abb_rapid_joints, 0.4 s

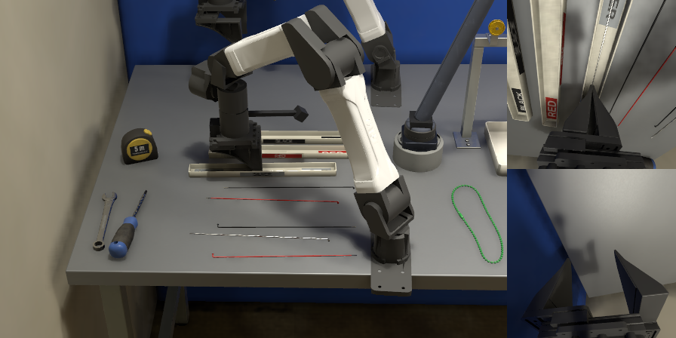R joints 0 26 73 83 89 1, 397 -294 121, -2 2 -100, 0 100 2, 75. L joints 36 27 95 58 89 41, 321 73 15, -1 0 -100, -9 100 0, 0. Camera 146 1461 1015, 11 -81 -58, -99 -11 -3
T_ROB_R: MoveAbsJ [0.4,26.0,72.7,82.6,89.0,0.5], vmax, fine, tool0;
T_ROB_R: g_MoveTo 75.0;
T_ROB_L: MoveAbsJ [35.9,27.3,95.2,58.0,89.4,41.2], vmax, fine, tool0;
T_ROB_L: g_MoveTo 0.5;

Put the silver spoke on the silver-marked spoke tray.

T_ROB_L: MoveAbsJ [35.9,27.3,95.2,58.0,89.3,41.2], vmax, fine, tool0;
T_ROB_L: g_MoveTo 7.9;
